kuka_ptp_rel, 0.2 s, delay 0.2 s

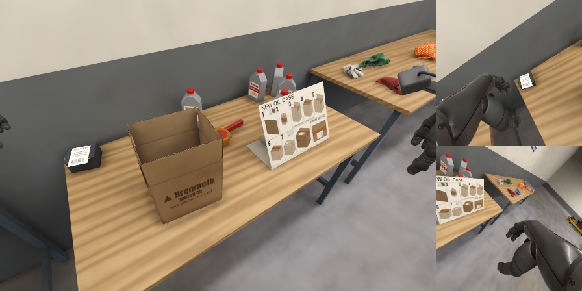R joints 119 81 -87 140 71 -111 88, 326 -365 1221, 11 -9 -99, 75 -64 14, 58, tips 15 10 125, 24 83 125, 6 83 125, -10 40 66, -22 39 60. L joints 122 87 -107 97 74 -72 46, 446 536 1165, 8 -12 -99, -85 -52 0, 58, tips 15 -11 124, 23 -83 126, 6 -84 126, -10 -41 66, -22 -39 60. Torso joints 387. Base. Head 0 43. Camera 71 2 1484, 73 0 -69, 0 -100 0

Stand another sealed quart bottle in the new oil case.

R: PTP_REL {A1 -0.02, A2 -0.16, A3 -0.02, A4 -0.04, A5 0.01, A6 -0.05, A7 0.11}
R: GRIP(58.5)
L: PTP_REL {A1 -0.04, A2 -0.04, A3 -0.04, A4 -0.15, A5 0.05, A6 0.10, A7 -0.08}
L: GRIP(58.2)
SET_base({forward 34.5, left -25.6, turn_left -1.19})
